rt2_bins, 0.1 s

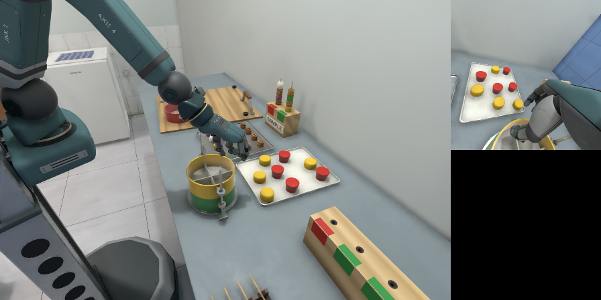R 404 -397 991, 20 6 -98, 39 -92 2, 30, tips 15 16 124, 15 79 125, 6 44 74. Base. Camera 38 -767 1382, 55 60 -58, 73 -69 -2

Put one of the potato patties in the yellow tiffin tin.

0 143 122 122 130 128 129 174 128 128 128 128 128 128 128 128 128 128 128 128
